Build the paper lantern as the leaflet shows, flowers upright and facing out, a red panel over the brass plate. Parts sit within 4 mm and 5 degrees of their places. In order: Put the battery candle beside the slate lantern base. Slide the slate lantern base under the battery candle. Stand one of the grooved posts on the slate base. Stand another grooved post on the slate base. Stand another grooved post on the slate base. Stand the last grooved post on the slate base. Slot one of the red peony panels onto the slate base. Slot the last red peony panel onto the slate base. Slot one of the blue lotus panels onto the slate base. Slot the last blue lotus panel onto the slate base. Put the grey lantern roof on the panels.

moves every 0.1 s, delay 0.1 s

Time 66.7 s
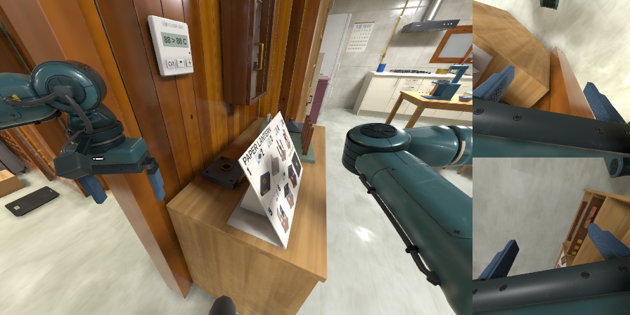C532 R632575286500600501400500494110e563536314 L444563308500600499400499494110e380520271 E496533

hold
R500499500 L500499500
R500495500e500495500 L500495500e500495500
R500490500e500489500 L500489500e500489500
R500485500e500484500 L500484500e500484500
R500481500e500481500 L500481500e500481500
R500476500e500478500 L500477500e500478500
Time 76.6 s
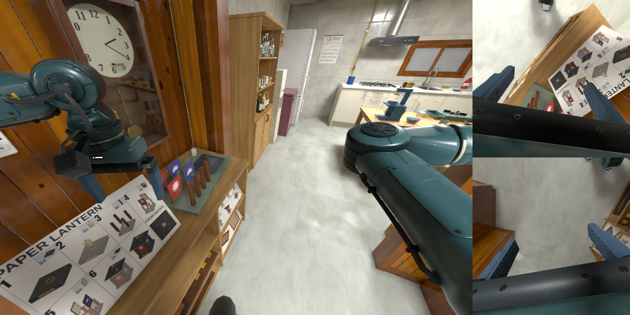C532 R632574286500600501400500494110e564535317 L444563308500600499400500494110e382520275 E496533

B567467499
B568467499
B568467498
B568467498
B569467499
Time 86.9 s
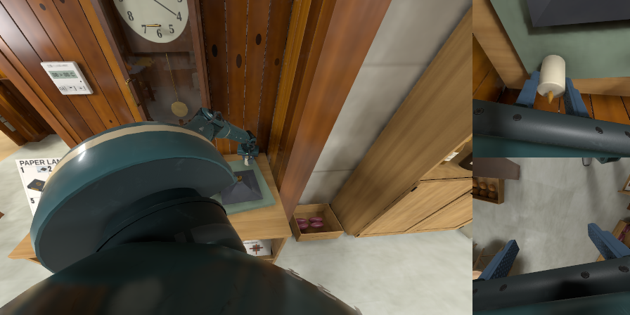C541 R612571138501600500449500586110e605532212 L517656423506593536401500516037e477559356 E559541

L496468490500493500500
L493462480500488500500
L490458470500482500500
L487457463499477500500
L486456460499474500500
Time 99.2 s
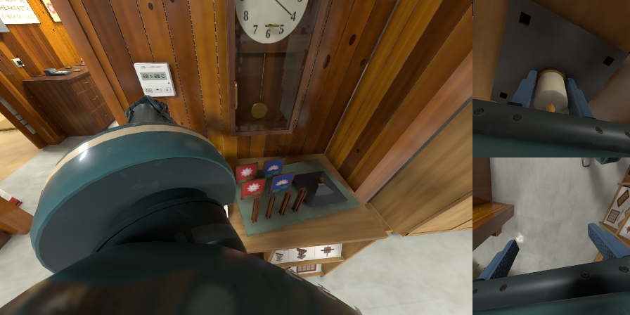C541 R612571138501600500449500586110e605532212 L446660398500600499526499403051e440548350 E559541

L500499501501500500500
hold
hold
L500495499
L500485499
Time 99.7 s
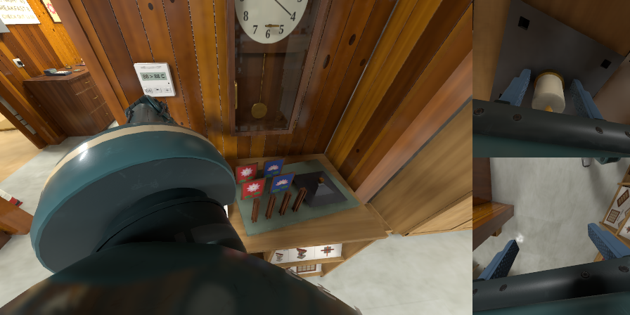C541 R612571138501600500449500586110e605532212 L446660398500600500526500403064e439547350 E559541

L499471500
L499457500
L500447500e474471485
L500442499e472474480
L502441497499502500476e476474479
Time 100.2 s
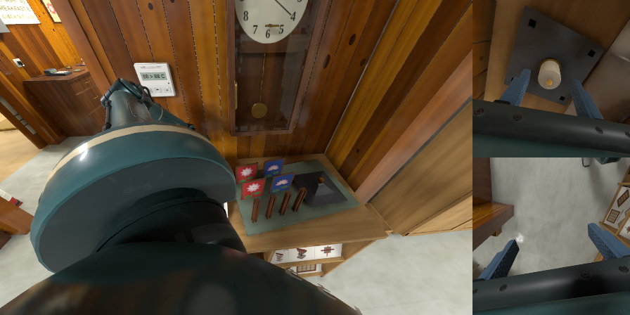C541 R612571138501600500449500586110e605532212 L446642398500600500526500403064e431536345 E559541

L506439494499504500500e480473479
L514441489499508500500e482477479
L523445483500513500500
L531452476500519500500
L538461470499523500500
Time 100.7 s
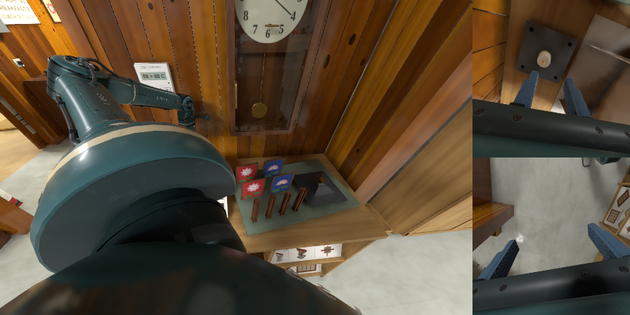C541 R612571138501600500449500586110e605532212 L451611394500600501514501401040e420523334 E559541

L543470466499526500500
L546479462499528500500
L548488459499529500500
L549496458499530500500e505508509
L548505457499530500500e510512515
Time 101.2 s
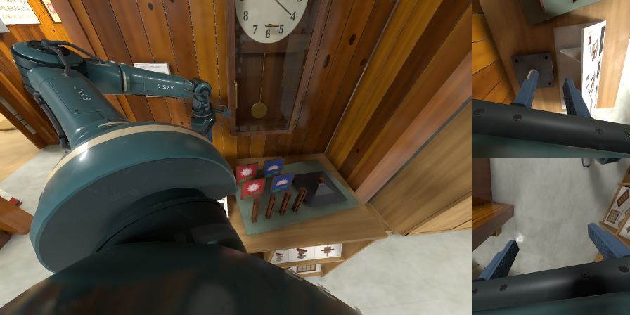C541 R612571138501600500449500586110e605532212 L476595373500600501462500407040e419519331 E559541

L546513457499528500500e513515519
L544519457499527500500e520519524
L542524459499527500500e524525527
L540529460500526500500e529531528
L539533461500525499500e533536527
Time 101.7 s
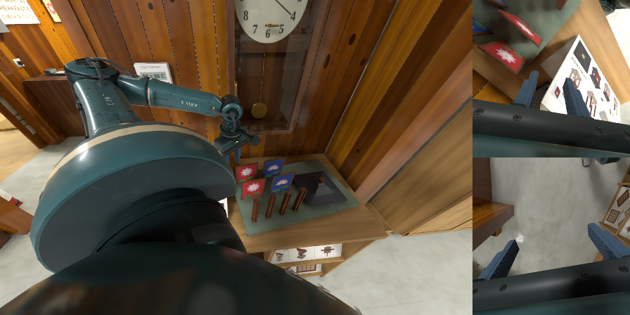C541 R612571138501600500449500586110e605532212 L498603353499600500424499435040e427527341 E559541

L535533463500522499500e535538523
L531530467500520500500
L525524474500516500500
L518518482499511500500
L510510489500506500500
